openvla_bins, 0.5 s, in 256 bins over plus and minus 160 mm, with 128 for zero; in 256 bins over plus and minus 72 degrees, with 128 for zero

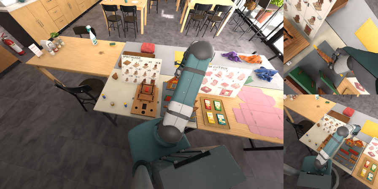R 329 -139 878, -5 93 36, 7 -35 93, 1, tips 19 58 116, 23 73 99, 5 75 105. Base. Head -17 58. Camera 864, 0 -53 -85

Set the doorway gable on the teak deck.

127 124 121 129 128 129 0 128 128 128 128 128 128 128 128 128 128 128 128 128 128
